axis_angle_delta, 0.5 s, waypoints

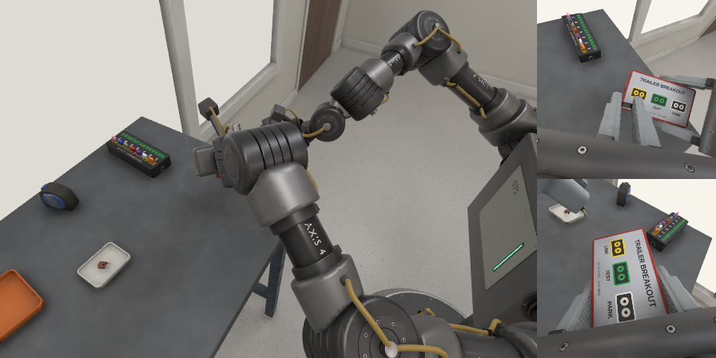R 701 35 993, 79 31 -53, 53 -76 36, 70. L 721 116 1061, 50 -57 -65, -75 -66 -1, 14. Camera 477 545 1524, 20 -65 -73, -94 -35 5

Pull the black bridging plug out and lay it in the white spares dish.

right position: 3.5 0.8 -3.9; rotation: 0.49 0.17 -0.85 23.8; gripper: 6.0
left position: 7.3 11.6 -5.5; rotation: -0.09 -0.17 0.98 24.6; gripper: 0.0
